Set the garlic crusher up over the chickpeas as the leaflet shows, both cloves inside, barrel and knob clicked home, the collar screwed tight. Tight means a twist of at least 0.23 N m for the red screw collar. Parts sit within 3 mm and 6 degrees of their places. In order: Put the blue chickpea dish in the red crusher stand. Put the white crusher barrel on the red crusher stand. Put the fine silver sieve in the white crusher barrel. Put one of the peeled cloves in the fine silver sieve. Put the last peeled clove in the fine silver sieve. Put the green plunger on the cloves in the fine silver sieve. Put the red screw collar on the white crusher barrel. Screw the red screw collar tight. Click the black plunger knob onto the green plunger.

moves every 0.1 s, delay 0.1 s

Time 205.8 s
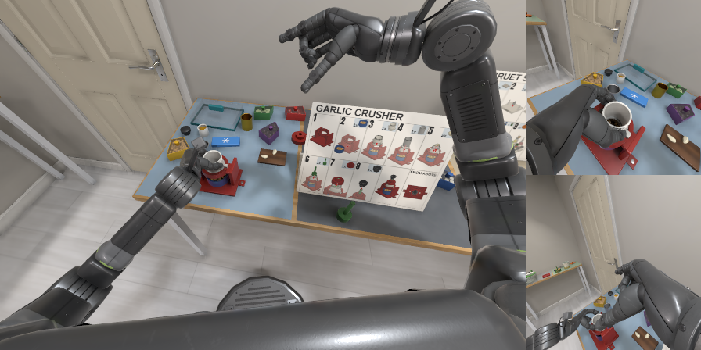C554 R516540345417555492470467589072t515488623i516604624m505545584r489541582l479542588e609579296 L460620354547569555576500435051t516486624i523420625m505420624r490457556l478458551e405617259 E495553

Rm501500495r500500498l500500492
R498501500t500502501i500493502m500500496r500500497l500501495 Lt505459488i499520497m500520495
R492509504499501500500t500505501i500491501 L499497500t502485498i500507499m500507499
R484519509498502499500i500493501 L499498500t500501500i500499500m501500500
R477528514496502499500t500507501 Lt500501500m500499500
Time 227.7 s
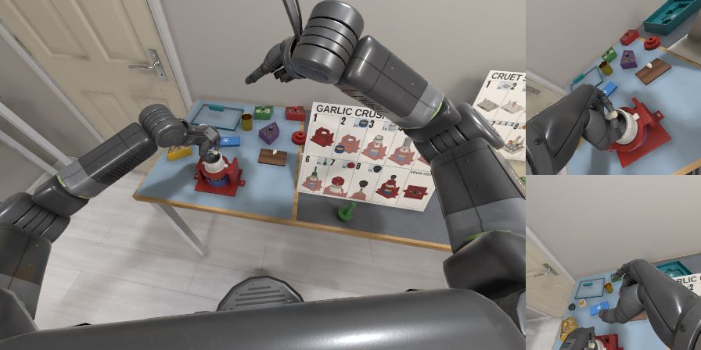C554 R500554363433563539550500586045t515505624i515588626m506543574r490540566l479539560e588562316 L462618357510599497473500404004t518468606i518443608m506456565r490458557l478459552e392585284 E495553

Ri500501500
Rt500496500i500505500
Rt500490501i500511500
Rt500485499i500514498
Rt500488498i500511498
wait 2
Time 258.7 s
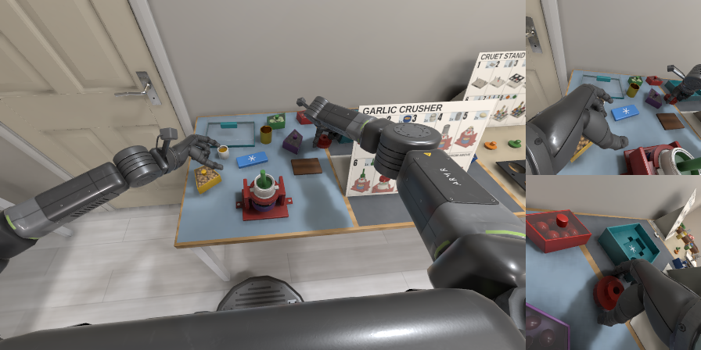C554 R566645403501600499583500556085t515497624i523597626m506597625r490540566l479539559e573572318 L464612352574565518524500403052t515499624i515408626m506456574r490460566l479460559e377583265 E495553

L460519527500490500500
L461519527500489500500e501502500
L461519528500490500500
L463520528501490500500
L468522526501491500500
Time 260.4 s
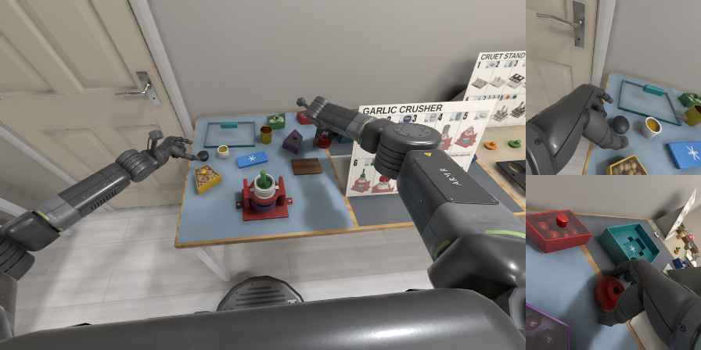C554 R566645403501600499583500556085t515497624i523597626m506597625r490540566l479539559e573572318 L435633377567564537549500413052t515499624i515408626m506456574r490460566l478461560e382589267 E495553

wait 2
R501499498501499501500t500506500i500496500m500495500
hold
R501499499t500505500i500497500m500495500
Rt500505500i500497500m500495500
R500499499499500499500t500505500i500497500m500495500
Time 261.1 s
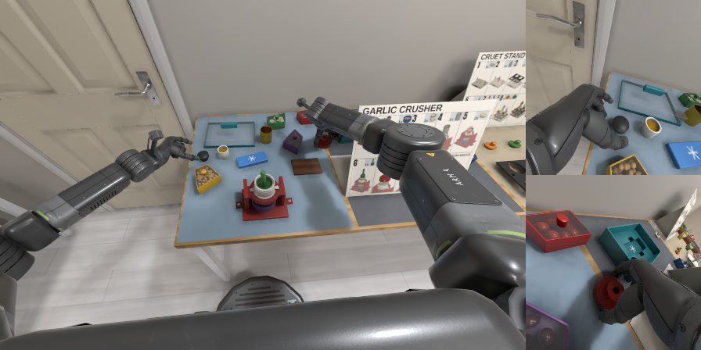C554 R566645403500600500582500557074t515503624i523593626m506592625r490540566l479539559e574572318 L435633377567564537549500413052t515499624i515408626m506456574r490460566l478461560e382589267 E495553

Rt500505500i500497500m500495500
R501499499500500500500t500505500i500497500m500495500
Rt500499500i500497500m501500500
Rt500499500i500497500
Ri500497500
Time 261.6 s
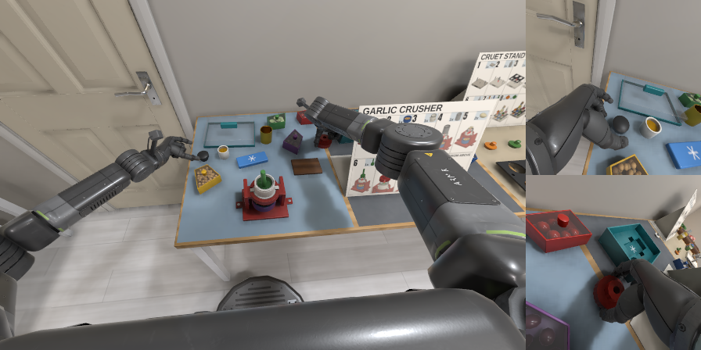C554 R566645403500600500582500557066t515506624i523588626m506587625r490540566l479539559e574572318 L435633377567564537549500413052t515499624i515408626m506456574r490460566l478461560e382589267 E495553

Ri500501500
Rt500509500i500498500m499496499r500500499
Rt501518499i500494500m499492499r500500497l500500498
Rt501523498i499489500m500489499
Rr500500497l501500497
Rt501522497i499488499m500487498r500500497
Rt501522498r500500497l501501497
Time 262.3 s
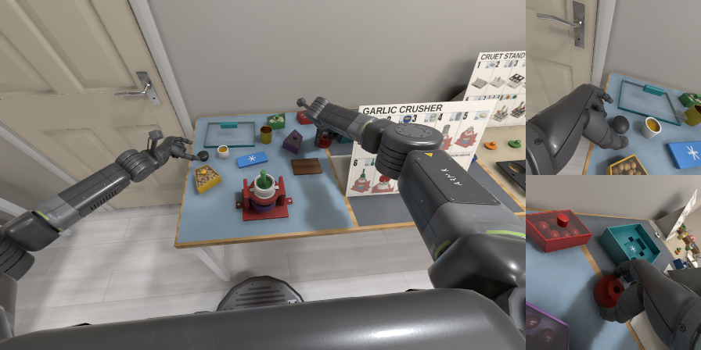C554 R566645403500600500582500557063t515509624i524587626m506587625r490540563l479539557e574573318 L435633377567564537549500413052t515499624i515408626m506456574r490460566l478461560e382589267 E495553

R501498498r500500497
Rr500500497l500500498
Rr500501497l500500498
hold
hold
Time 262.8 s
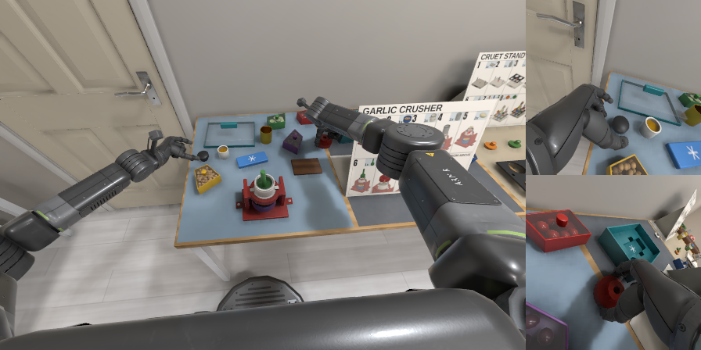C554 R566645403500600500582500557063t515508624i524586625m506586625r491540559l479539553e574572318 L435633377567564537549500413052t515499624i515408626m506456574r490460566l478461560e382589267 E495553

R500486499r499501499l500501499
R498473498500499500500
R492461495500495500500 L501498499
R484458491500490500500r500501499l500501499e521476499
R477454488500485500500
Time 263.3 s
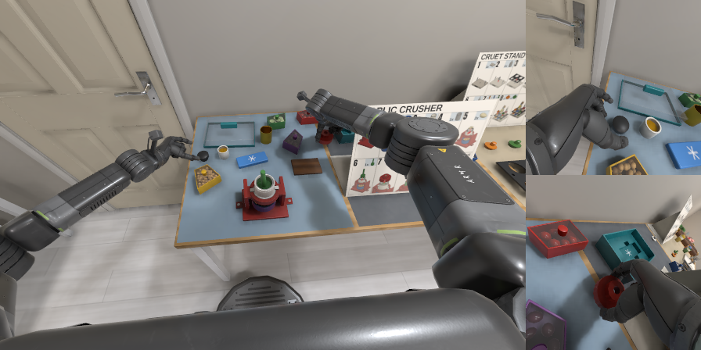C554 R564636402500600500581500559063t515508624i524586625m506586625r490541557l479541552e579568317 L435633377567564537549500413052t515499624i515408626m506456574r490460566l478461560e382589267 E495553

R473454486500482500500
R471454485500481500500r500501499
R471454485499481500500
R471455485499481500500e508477498
R471457484499481501500e508478497
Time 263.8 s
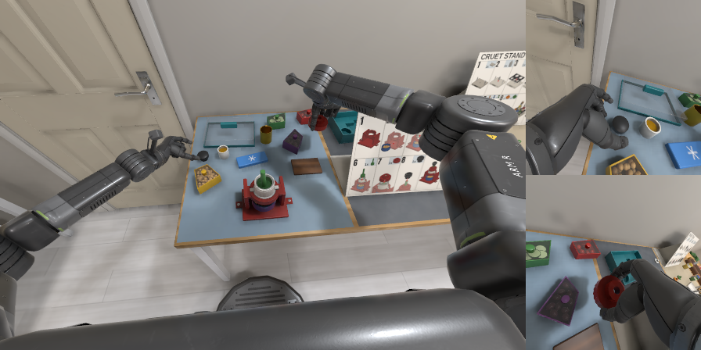C554 R551613396501600500559499581063t515508624i524586625m506586625r490542556l478541551e589556316 L435632377567564537549500413052t515499624i515408626m506456574r490460566l478461560e382589267 E495553

R469462480500481501500e507481497
R469468476500481500500
R467474472500481500500
R466481469499481500500
R465488465499481500500
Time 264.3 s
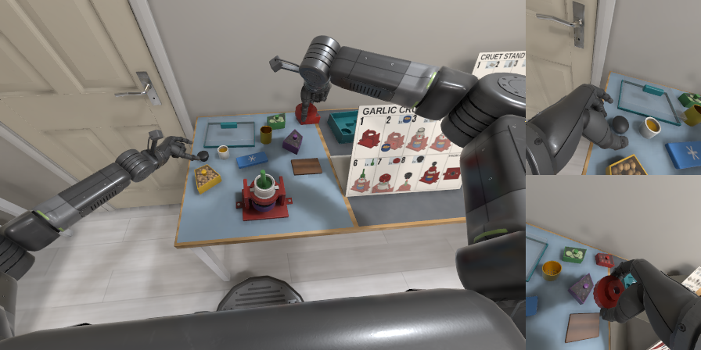C554 R535595385501600500529499596063t515508624i524586625m506586625r490543556l478541551e592547314 L436633377567564537549500413052t515499624i515408626m506456574r490460566l478461560e382589267 E495553

R465493461500481501500
R465498457500481501500e501496499
R467499456500481500500e500497500
R470499454499481500500e500498500
R473499452499481500500
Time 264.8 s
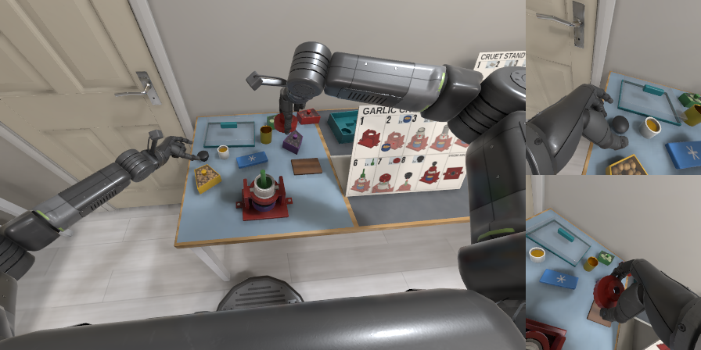C554 R516592365501600501495499600063t515508624i524586625m506586625r490543556l478541551e593545314 L436633377567564537549500413052t515499624i515408626m506456574r490460566l478461560e382589267 E495553

R477499450499481500500
R480499449500481501500
R483500449500482501500
R485502452499483500500e499500501
R490509466499488500500e498502501
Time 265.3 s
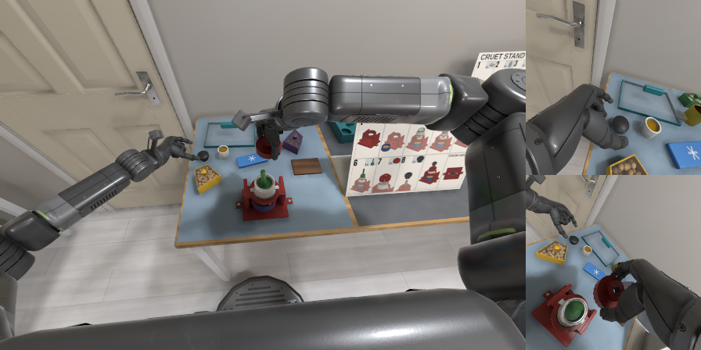C554 R504592340500600501462499593063t515508624i524586625m506586625r490543556l478541551e593546314 L436633377567564537549500413052t515499624i515408626m506456574r490460566l478461560e382589268 E495553

R494515480499493500500
R499514492499497500500
hold
Rt500523498m501489499
hold
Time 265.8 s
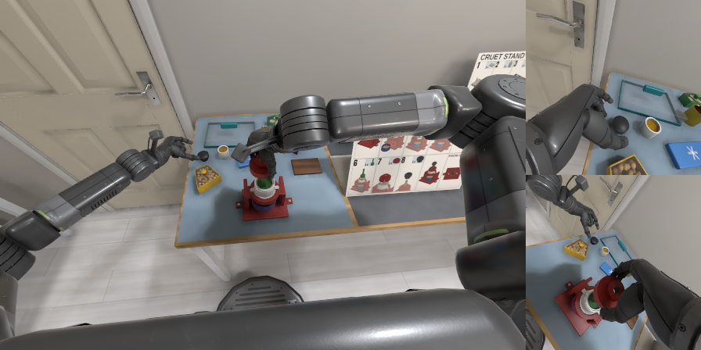C554 R501597331501600500451500587063t515508624i524586625m506586625r490543556l478541551e593548314 L436633377567564537549500413052t515499624i515408626m506456574r490460566l478461560e382589268 E495553

hold
hold
hold
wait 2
R501506499501500499500t502523497i498489500m500488498
R501512498502500498500
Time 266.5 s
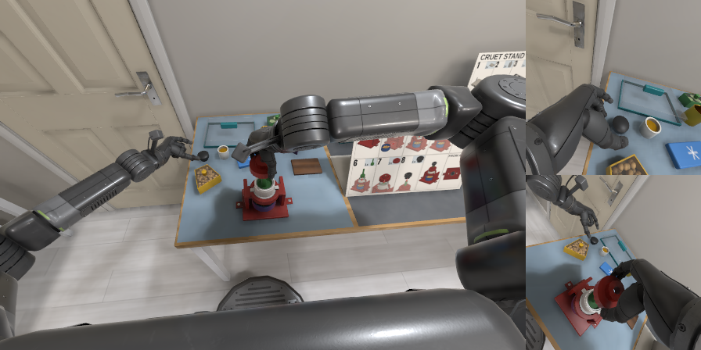C554 R501597331501600500451500587063t514508624i524586625m507586625r490543556l478541551e593548314 L436633377567564537549500413052t515499624i515408626m506456574r490460566l478461560e382589268 E495553

R500515497502500498500
R500512498
R501512498
R502511499
R503512499
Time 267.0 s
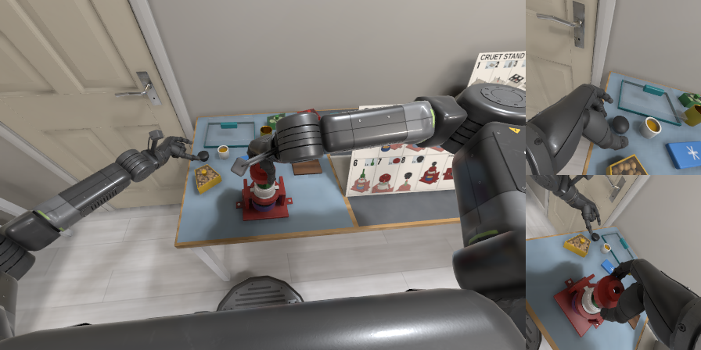C554 R501604330503600502451500587063t514508624i524586626m507586625r490543556l478541551e591552315 L436633377567564537549500413052t515499624i515408626m506456574r490460566l478461560e382589268 E495553

R504513499t503523497
R504514499
R503514499e501505499
R502514499
R501512499
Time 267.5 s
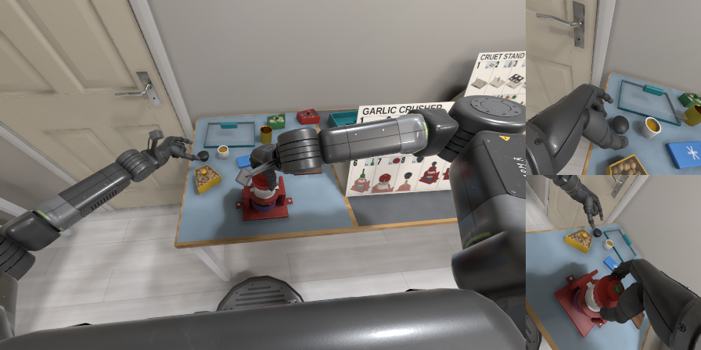C554 R502612330503600502451500587063t516509624i524586626m507586625r490543556l478541551e592556314 L436633377567564537549500413052t515499624i515408626m506456574r490460566l478461560e382589268 E495553

R501507499
hold
hold
hold
hold
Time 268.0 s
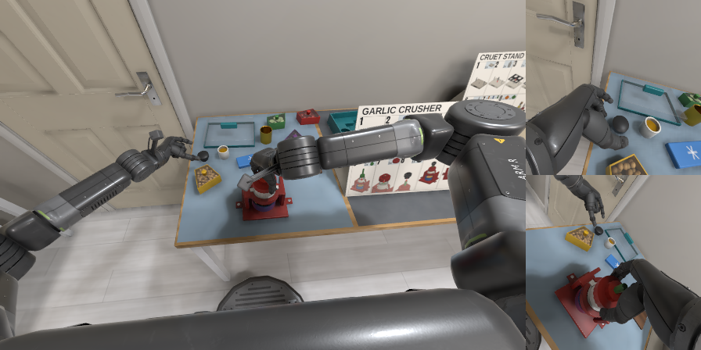C554 R502615330503600502451499587063t515508624i523586626m507586625r490543556l478541551e592558315 L436633377567564537549500413052t515499624i515408626m506456574r490460566l478461560e382589268 E495553

Re500512498
Re500520497
Re501526495
Re500524495
hold
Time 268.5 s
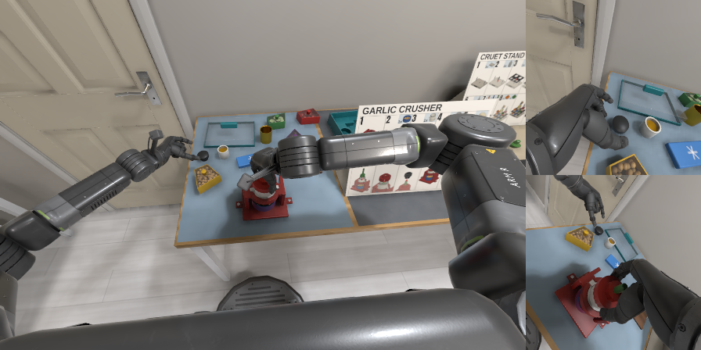C554 R502615330503600502451500587063t515508624i523586626m507586625r490543556l478541551e593564313 L436633377567564537549500413052t515499624i515408626m506456574r490460566l478461560e382589268 E495553

hold
hold
R501501500500509499500t500524498
R501501500500519500500
R500501500500529500500
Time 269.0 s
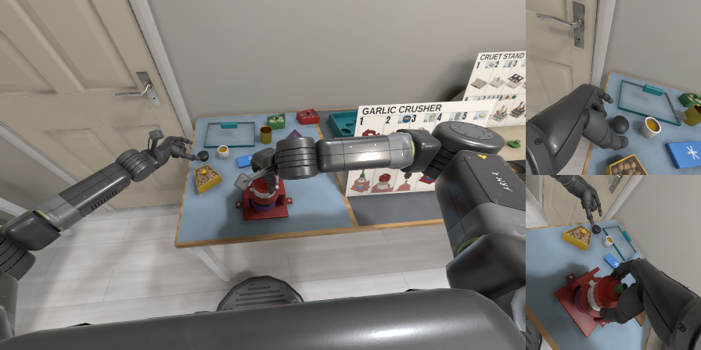C554 R502615330503600502458500591063t515508624i523586626m507585625r490543556l478541551e592568313 L435633377567564537549500413052t515499624i515408626m506456574r490460566l478461560e382589268 E495553

R501501500500534500500
R501501500500532499500
R501501499500526499500e473502508
R502501499500515499500t504524497i499491499
hold
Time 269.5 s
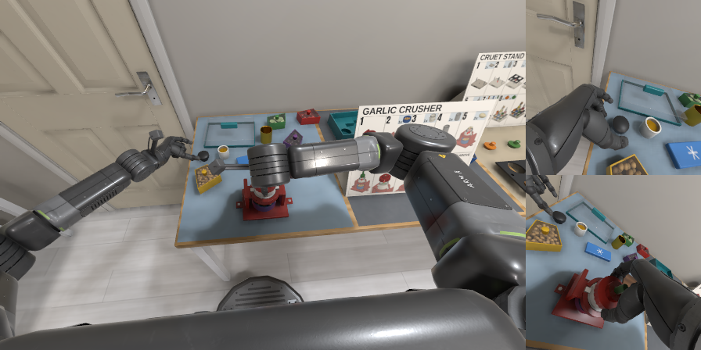C554 R502615330504600500506500600063t513508624i523585626m507586625r490543556l478541551e578572317 L436633377567564537549500413052t515499624i515408626m506456574r490460566l478461560e382589268 E495553

R502501499500502500500
hold
hold
R501500500t502518499i499492500m500492499e500494502
R501499500t501506500i500497500m500497500e500491503
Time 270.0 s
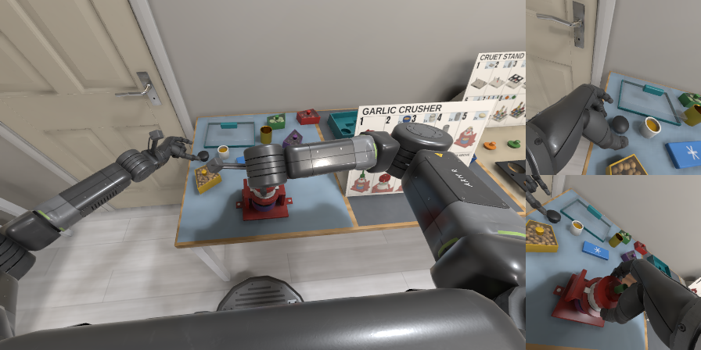C554 R502615330504600500508499600063t514508624i524586625m507586625r490543556l478541551e576572318 L436633377567564537549500413052t515499624i515408626m506456574r490460566l478461560e382589268 E495553

Rt500499500i500501500m500501500e500493502
Rt500499500i500502500m500501500
R501499499500498500500t500499500i500502500m500502500
R501499499500495500500t500499500i500503500m500503500e505491501
R502499499500486501500t501495500i500505500m500506500r500499501l500499501e515488498
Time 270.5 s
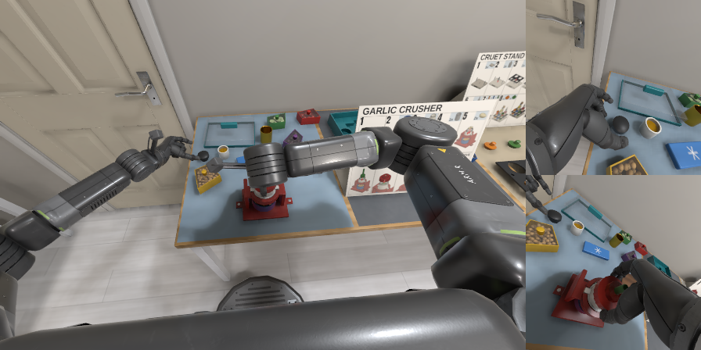C554 R502615330504600500506500600068t514504624i524588625m507588625r490543556l478541551e577569318 L436633377567564537549500413052t515499624i515408626m506456574r490460566l478461560e382589268 E495553

R502499499500474501500t501494500i500506500m500506500r500497503l501497503
R502500498500461501500t501496500r500498506l500498505e539497486
R502499499500453501500r500499504l500499504
R502499499499448501500r500500503
R501499499499448501500t500501500r500501504l501500502
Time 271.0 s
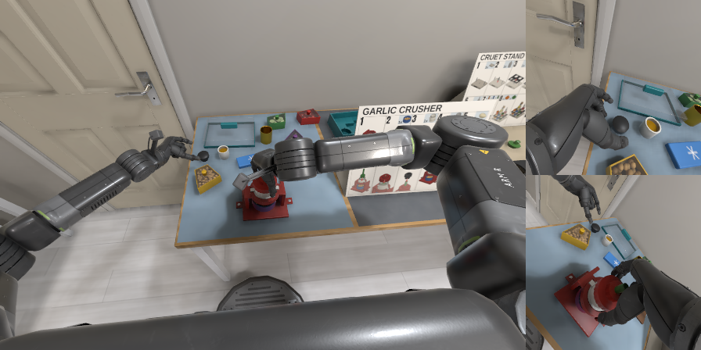C554 R502615330503600502449500586080t515499624i524594625m507594625r490540561l478539556e591565314 L436633377567564537549500413052t515499624i515408626m506456574r490460566l478461560e382589268 E495553

R501499499500452501500
R501499500500456501500r500500502l501500502
R500498500499459501500r500500502l500500502
R500498500499461501500
R500499500499461501500l500500501
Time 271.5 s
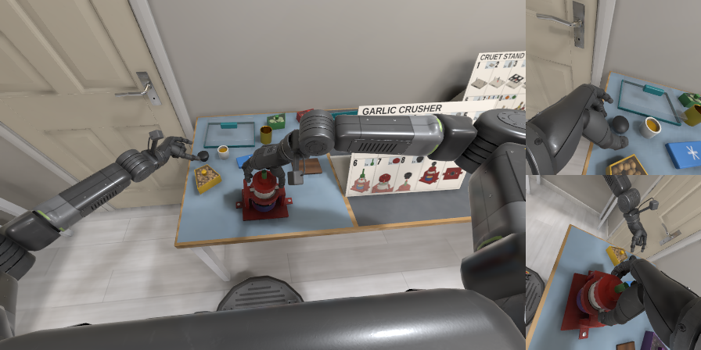C554 R502615330501600502403501523079t515500624i524594625m507594625r490540566l479539559e601559309 L435633377567564537549500413052t515499624i515408626m506456574r490460566l478461560e382589268 E495553

R501499500500457500500
R500499499500453500500
R500499498499450500500
R500499498499448500500
R500500498499447500500
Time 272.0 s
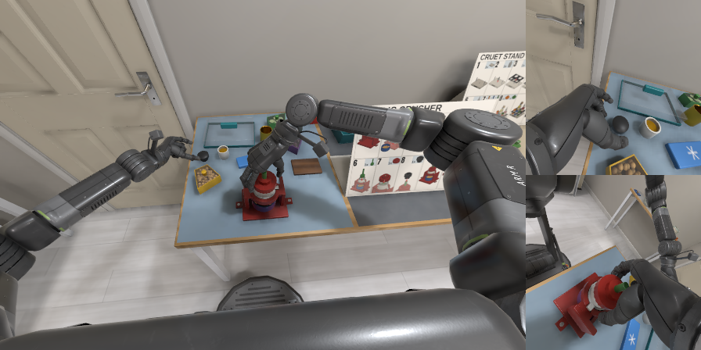C554 R502615330500600501416501446079t515500624i524594625m507594625r490541566l479539559e593562313 L436633377567564537549500413052t515499624i515408626m506456574r490460566l478461560e382589268 E495553

R500499499500447500500
R501500499500447500500e453497514
R501499499500447499500
R501500499500446499500e454488509
R501499499501447499500e458478507
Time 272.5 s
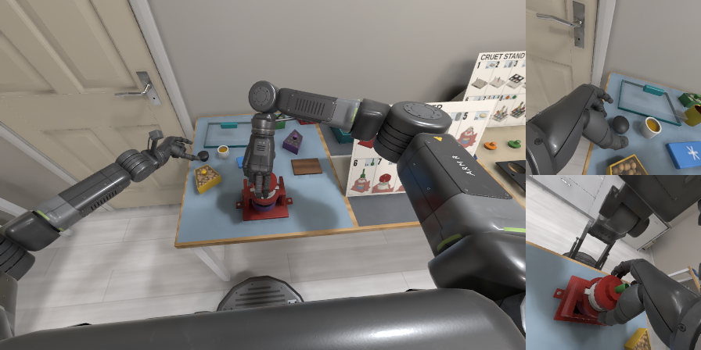C554 R502615330499600499493499400079t515500624i524594625m507594625r490541566l479539559e570563321 L436633377567564537549500413052t515499624i515408626m506456574r490460566l478461560e382589267 E495553

R501499500501452499500e462472505
R501499500501461499500e472477502
R502500499500474499500e483485500
R502500499
hold
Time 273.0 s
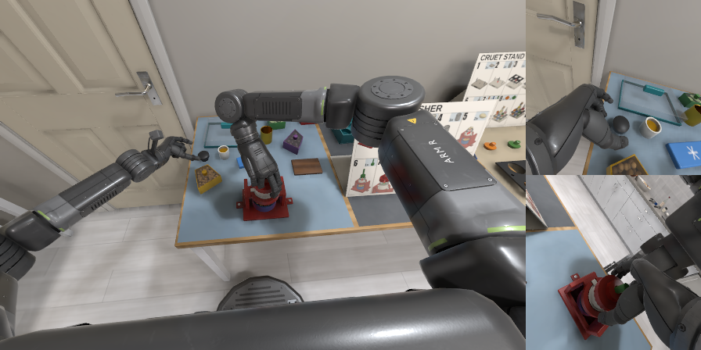C554 R503616330501600500557499418079t515500624i524594625m507594625r490541566l479539559e555553323 L436633377567564537549500413052t515499624i515408626m506456574r490460566l478461560e382589268 E495553

hold
Rt500502500i500499500m499499500
Rt500507500i500494500m499495500
R501499499501501501500m500495500
R501499499501500501500t500506500i500494500m500495500
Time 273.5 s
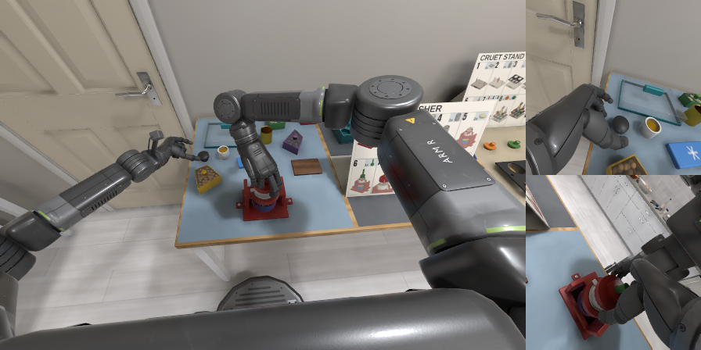C554 R502616330501600500557499418071t515504624i524590625m506591625r490541566l479539559e554553323 L436633377567564537549500413052t515499624i515408626m506456574r490460566l478461560e382589267 E495553

Rt500506500i500494500m500495500
R501499499500499500500t500501500i500499500m500495500
Rt500506500i500497500m500498499
Rt500515499i499493500m500495499r500500497l500501498
R501499499500502500500t501523498i499489500m500491499l501500497
R501499499500513500500t501523498i499488500m500490499r500500497l501501497
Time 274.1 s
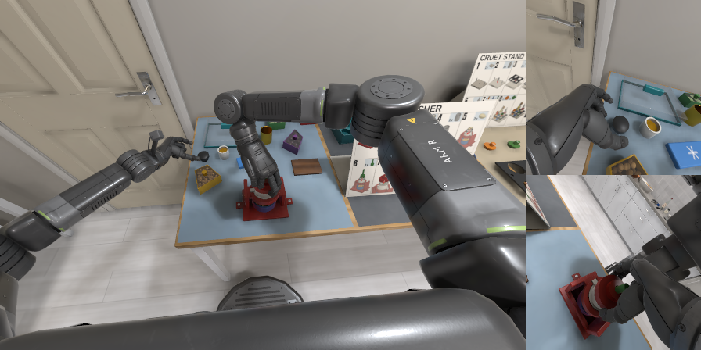C554 R502616330500600500558500418064t515508624i524587625m506588625r490541565l479539559e554552323 L436633377567564537549500413052t515499624i515408626m506456574r490460566l478461560e382589268 E495553

R502499499500526500500t501524498i499487500m500488499r500500497l501501498
R502499499500540500500l500500498e525503499
R501499499500550501500r499500497l500500498
R501499499500555501500l500500498e542503496
R501499499500555500500t502523497i498487499r500501497l500501498
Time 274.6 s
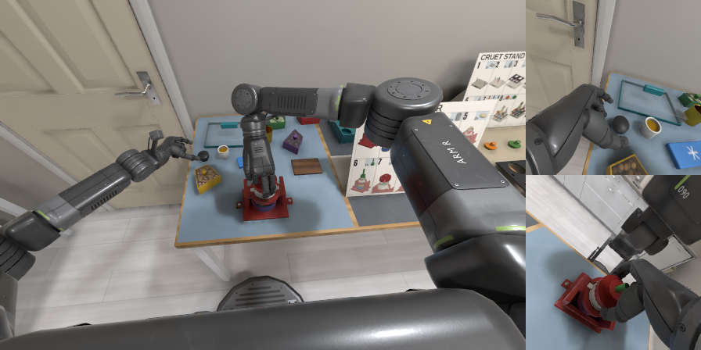C554 R503615330501600500509500400063t514509624i525586626m506587625r490541561l479540555e564554323 L436633377567564537549500413052t515499624i515408626m506456574r490460566l478461560e382589267 E495553

R501499499500555500500e546500490
R501499499500555500500
R501500499501555501500t502524497r500501498l500501498e547491484
R501500499501554501500
R500499499501549501500
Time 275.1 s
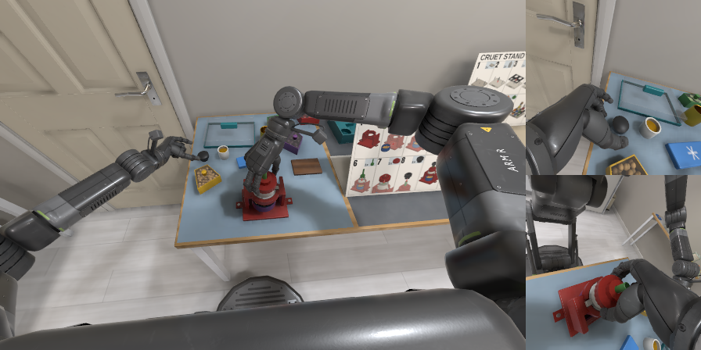C554 R502616330501600500423501437063t515509624i524586625m506587625r490542557l479541552e587553317 L436633377567564537549500413052t515499624i515408626m506456574r490460566l478461560e382589267 E495553

R500499500500545500500e519471489
R500499500500539500500
R500499500500533500500
R500499500500528500500e494469498
R500499500500526500500
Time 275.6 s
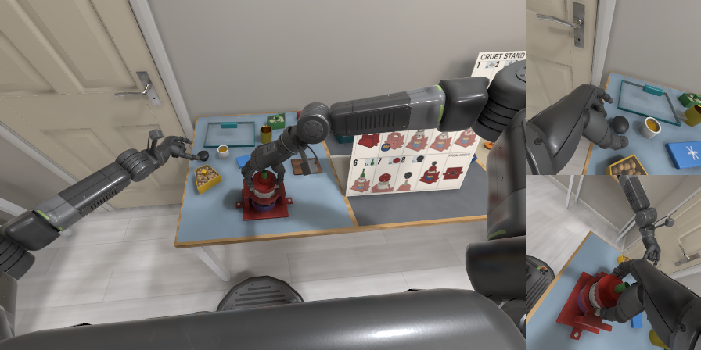C554 R502616330501600500400501506063t515509624i524586625m506587625r490542556l478542551e596539312 L436632377567564537549500413052t515499624i515408626m506456574r490460566l478461560e382589268 E495553

R501499499500526500500
R501500499500527500500
R500499500501528500500
R501500500501535500500
R501500500501544500500e487519510
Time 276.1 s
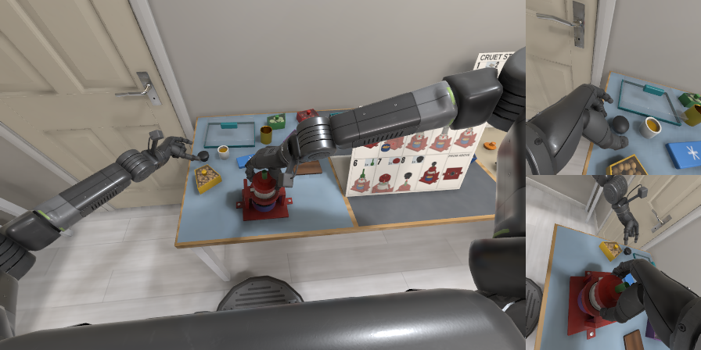C554 R502616330501600500414501550063t515509624i524586625m506587625r490542556l478542551e595536312 L436633377567564537549500413052t515499624i515408626m506456574r490460566l478461560e382589268 E495553

R500499500500551500500
R500499500500554500500
R500499500501555500500e454512519
R501499501501556500500
R501499500501551499500e453511513
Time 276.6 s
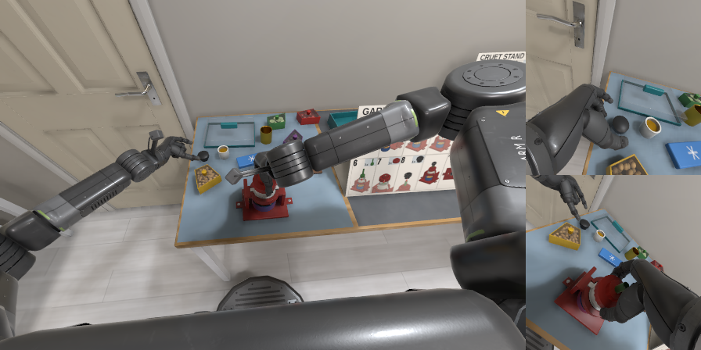C554 R502616330500600500483500599063t515508624i524586625m506587625r490542556l478542551e582545319 L436633377567564537549500413052t515499624i515408626m506456574r490460566l478461560e382589268 E495553

R501499500500542499500e462507508
R501499500500529499500e473499505
R502499500500514500500 Le500497500
hold
R502499500500501500500
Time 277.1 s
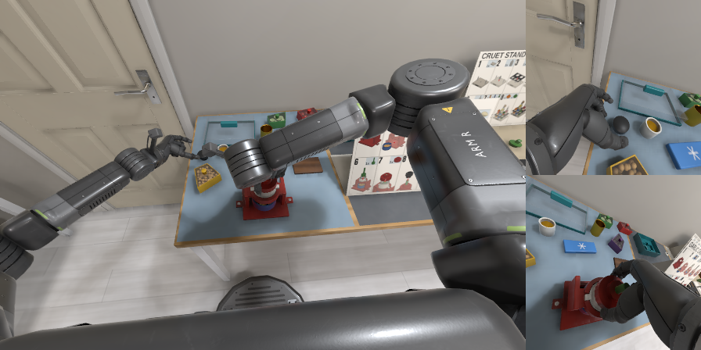C554 R503615330500600500544500590063t514508624i524585625m506586625r490542556l478542551e566546323 L436632377567564537549500413052t515499624i515408626m506456574r490460566l478461560e382588268 E495554

hold
hold
R501498500t502513499i499495500m500495499
Rt500499500i500499500m500499500
Ri500501500m500501500
R501498499t500499500i500502500m500502500
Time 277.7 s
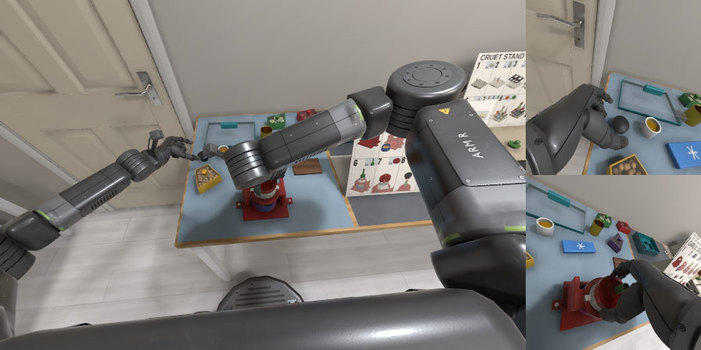C554 R502616330500600500545500589065t514506624i524585625m506586626r490542556l478542551e565547323 L436633377567564537549500413052t515499624i515408626m506456574r490460566l478461560e382589268 E495553

R501498498500498500500t500499500i500503500m500503500
R501499498500495500500t500499500i500503500m500503500
R501500499499485500500t501494500i500507500m500506500r500500503l500499503
R502500499499474500500t501495500r500499504
R502499499500461500500t501497500r500497504l501498506
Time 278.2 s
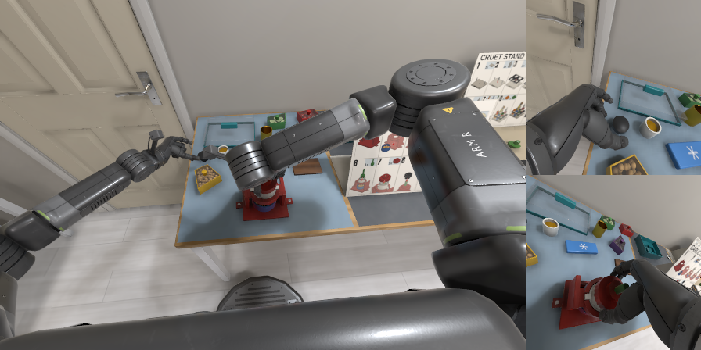C554 R502616330500600500536500593073t514502624i524590625m506591626r490542557l478541552e567546322 L436633377567564537549500413052t515499624i515408626m506456574r490460566l478461560e382589268 E495553

R502499499500453500500r500499505e541490489
R501499499500448500500r500500504l500500503
R501499499500447501500r500501503l500500502e547490482
R501498499500448501500r500500502l500500502
R501499499499450501500r500500502e526481485
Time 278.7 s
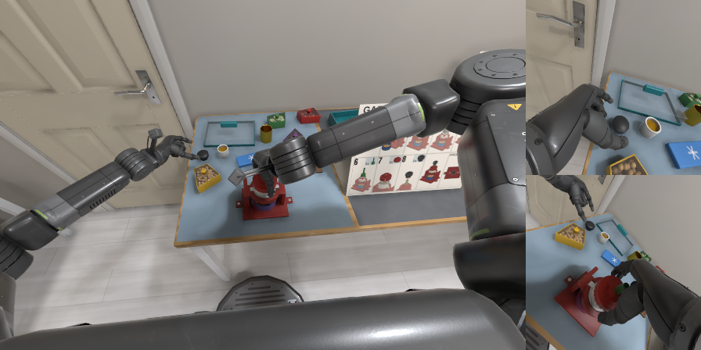C554 R502615330501600500457501590080t515499624i524594625m506594626r490541564l479540558e587540316 L436632377567564537549500413052t515499624i515408626m506456574r490460566l478461560e382588268 E495553

R501500499499456501500
R500498500500465501500
R500499500500480501500
R500498500500492501500
hold
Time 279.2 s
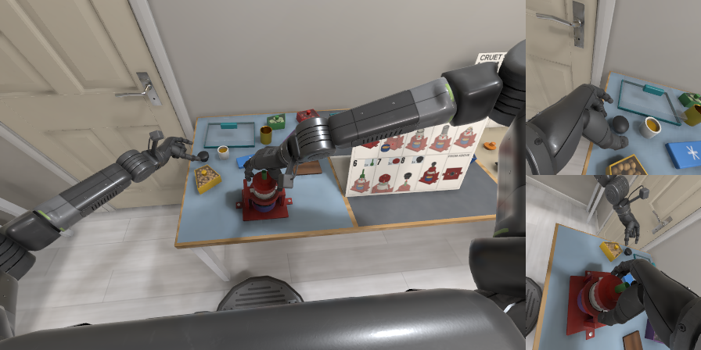C554 R502616330501600500410501543080t515499624i524594625m506594626r490541566l479539559e593532312 L436633377567564537549500413052t515499624i515408626m506456574r490460566l478461560e382589268 E495553

R501499500500500500500
R501499500
hold
Rt500503500i500498500m500498500
Rt500506500i500495500m500495500
R501499498500501500500t500506500
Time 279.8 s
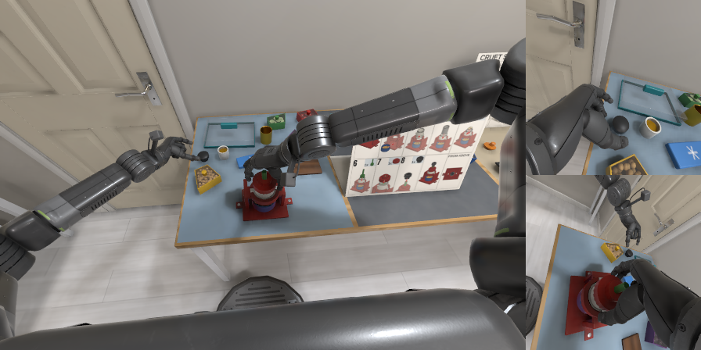C554 R502616330501600500409501542077t515501624i524593625m506593626r490541566l479539559e593532312 L436633377567564537549500413052t515499624i515408626m506456574r490460566l478461560e382589268 E495553

Rt500506500i500495500m500495500
R501499499500500500500t500505500i500495500m500495500
Rt500501500i500495500m500495500
Rt500501500i499500500m500499500
Rt500510500i499497500m500497499r500500499l500500499
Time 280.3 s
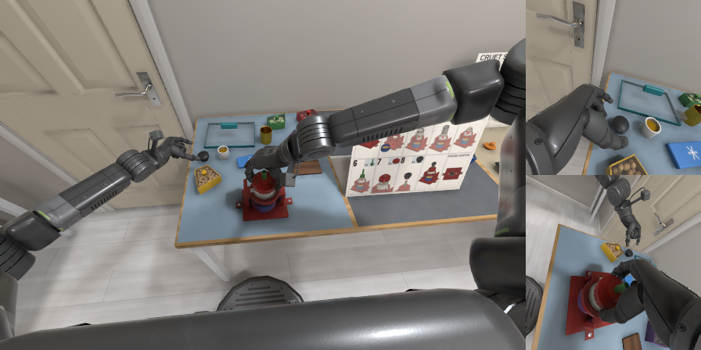C554 R502616330501600500409501542066t516506624i524587625m506587626r490541566l479539559e593532312 L436633377567564537549500413052t515499624i515408626m506456574r490460566l478461560e382589268 E495553

R501499499500501500500t500519499i499493500m500493499r500500497l500500497
R501500499500511500500t501524498i499489500m500490498l501500497
R501500499500524500500r500500497
R501499499501538500500t501524497i499488499m500488498r499500497l501501498e497522506
R501499500501547500500l500500498
R500499500501552500500r500500497l500500498e468515517
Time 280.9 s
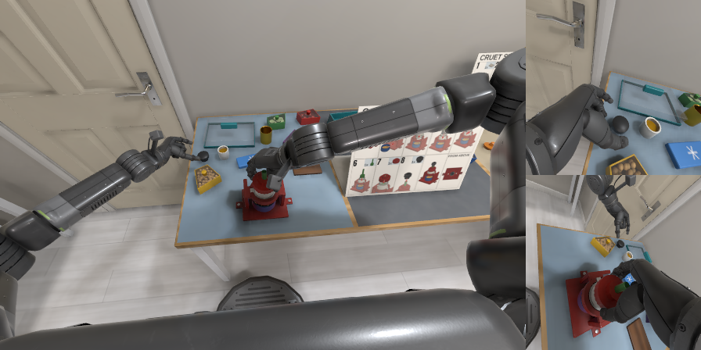C554 R502616330501600499426501567063t515508624i524586625m506587625r490540562l479540556e594537313 L436633377567564537549500413052t515499624i515408626m506456574r490460566l478461560e382589268 E495553

R500499500501554500500
R500499500501555500500t502523498r500501497l500501498e451510518
R501499500501556500500
R501499500501556499500e450514511 Le499501501
R501499499500556499500i499490500m500490499r500501498l500501498e451505508
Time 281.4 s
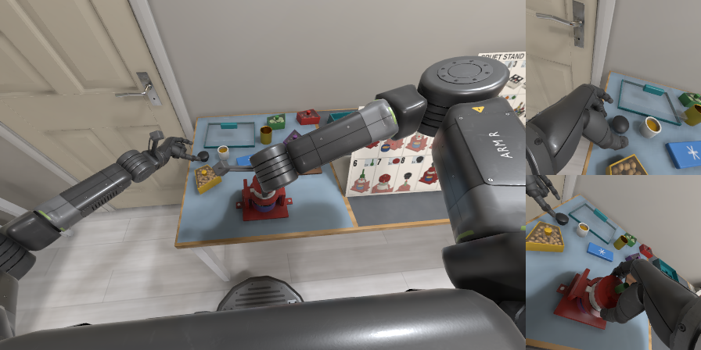C554 R502616330500600500511500599063t514507624i524585625m506586625r490541558l478541553e574545321 L436633377567564537549500413052t515499624i515408626m506456574r490460566l478461560e382589268 E495553

R501499499500549499500e459500504
R501499499501539499500t504524498r500501499e469493501 Le500499500
R502499499501524500500e482492500
R502499499500511500500
hold
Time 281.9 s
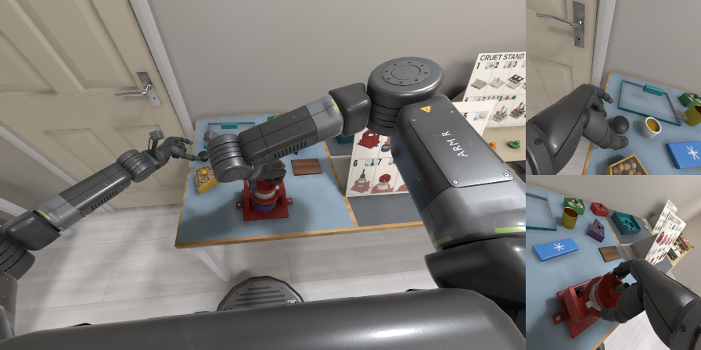C554 R502617330500600500576499565063t514508624i524586625m506586626r490542556l478542551e557545323 L436633377567564537549500413052t515499624i515408626m506456574r490460566l478461560e382588268 E495553

hold
R501498500t503520498i498490499m500490498
Rt501508500i499496500m500496500
Rt499500500i500501500m500501500
Rt500499500
R501498499501499500500t500499500i500502500m500502500
R501499499500495500500t500499500i500503500m500502500
